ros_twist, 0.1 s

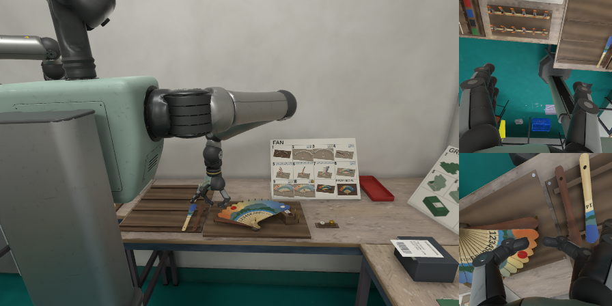R 402 -218 74, 1 2 -100, 33 95 3, 18, tips 0 -19 129, 23 102 129, 0 17 131, -23 102 129. L 418 359 416, -1 0 -100, 0 -100 0, 126, tips 0 76 145, 23 -74 147, 0 -74 147, -23 -74 147. Base. Camera -510 -392 632, 94 11 -33, 10 -99 -5

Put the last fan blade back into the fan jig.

right_twist: {linear: {x: 0.013, y: 0.253, z: -0.001}, angular: {x: 0.03, y: -0.01, z: 0.73}}
right_gripper: {position: 0.019}
right_thumb: {thumb_x: 0.000, thumb_y: 0.000, thumb_z: 0.000}
right_index: {index_x: 0.000, index_y: 0.000, index_z: 0.000}
right_middle: {middle_x: 0.000, middle_y: 0.000, middle_z: 0.000}
right_ring: {ring_x: 0.000, ring_y: 0.000, ring_z: 0.000}
left_twist: {linear: {x: 0.000, y: 0.006, z: -0.002}, angular: {x: 0.00, y: 0.00, z: 0.00}}
left_gripper: {position: 0.126}
left_thumb: {thumb_x: 0.000, thumb_y: 0.000, thumb_z: 0.000}
left_index: {index_x: 0.000, index_y: 0.000, index_z: 0.000}
left_middle: {middle_x: 0.000, middle_y: 0.000, middle_z: 0.000}
left_ring: {ring_x: 0.000, ring_y: 0.000, ring_z: 0.000}
cmd_vel: {linear: {x: 0.000, y: 0.000}, angular: {z: 0.00}}
